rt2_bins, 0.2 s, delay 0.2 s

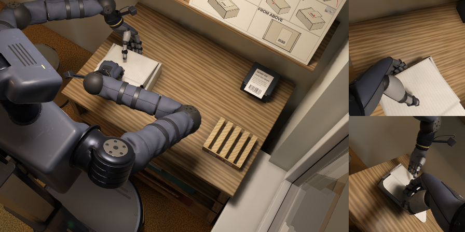R 393 58 932, 7 2 -100, 95 31 8, 14, tips 15 33 124, 21 62 125, 4 62 125, -12 62 121, -27 65 109. L 559 69 885, -56 -49 -67, -79 8 61, 90, tips 15 5 125, 21 -99 125, 4 -99 125, -13 -100 122, -28 -98 106. Base. Camera -125 -498 2228, 37 19 -91, 52 -85 3

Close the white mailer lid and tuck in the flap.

0 123 127 102 133 116 128 214 128 128 128 128 128 128 128 128 128 128 128 128 128 128 128 128 128 128 128 128 128 16 128 128 128 128 128 128 128 128 128 128 128 128 128 128 128 128 128 128
